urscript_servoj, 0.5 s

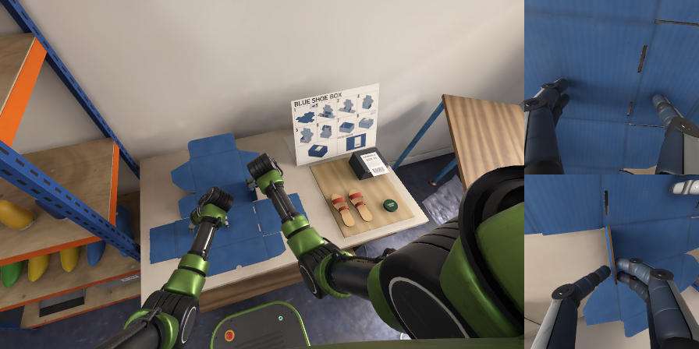R joints -10 11 84 -23 -81 -75, 600 -134 86, 31 34 -89, -10 94 32, 7, tips 0 -10 144, 12 13 146, -12 14 147. L joints -27 13 71 -37 -97 -62, 506 79 18, 9 -2 -100, 2 100 -2, 120, tips 0 69 146, 12 -67 147, -12 -68 146. Torso joints 713. Base. Head -16 56. Camera 97 -21 928, 54 -15 -83, -28 -96 0
servoj([-0.1734, 0.1915, 1.4666, -0.4078, -1.4178, -1.3122]) # right
rq_move(242) # right
set_thumb([0.000, -0.010, 0.144]) # right
set_index([0.012, 0.013, 0.146]) # right
set_middle([-0.012, 0.014, 0.147]) # right
servoj([-0.4738, 0.2212, 1.2339, -0.6454, -1.6889, -1.0879]) # left
rq_move(13) # left
set_thumb([0.000, 0.069, 0.146]) # left
set_index([0.012, -0.067, 0.147]) # left
set_middle([-0.012, -0.068, 0.146]) # left
set_torso([0.713])
set_base([0.000, 0.000, 0.0000])
set_head([-0.2807, 0.9770])

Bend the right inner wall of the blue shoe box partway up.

servoj([0.1079, 0.1397, 1.6126, -0.1402, -1.5731, -1.5995]) # right
rq_move(150) # right
set_thumb([0.000, -0.035, 0.145]) # right
set_index([0.012, 0.035, 0.147]) # right
set_middle([-0.012, 0.035, 0.147]) # right
servoj([-0.4552, 0.3002, 1.0867, -0.6245, -1.7016, -1.1138]) # left
rq_move(43) # left
set_thumb([0.000, 0.059, 0.148]) # left
set_index([0.012, -0.044, 0.151]) # left
set_torso([0.712])
set_base([0.000, 0.000, 0.0004])
set_head([-0.2790, 0.9776])
